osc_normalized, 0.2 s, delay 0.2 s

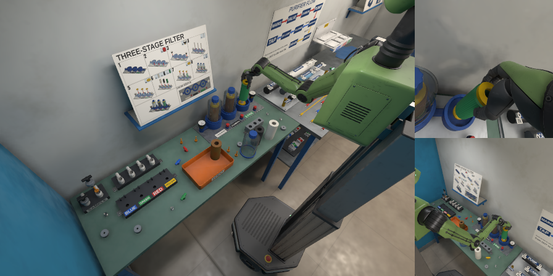R 603 -374 193, -1 0 -100, 82 -58 0, 48, tips 15 16 124, 24 79 125, 6 80 126, -10 43 55. Base. Camera 108 692 1010, 38 -52 -77, -78 -62 3

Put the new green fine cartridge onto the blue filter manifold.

[0.003, -0.002, -0.069, 0.003, -0.003, 0.011, 0.30, 0.000, 0.000, 0.000, 0.000, 0.000, 0.000, 0.000, 0.000, 0.000, 0.000, 0.000, 0.000, 0.000, 0.000, 0.000]
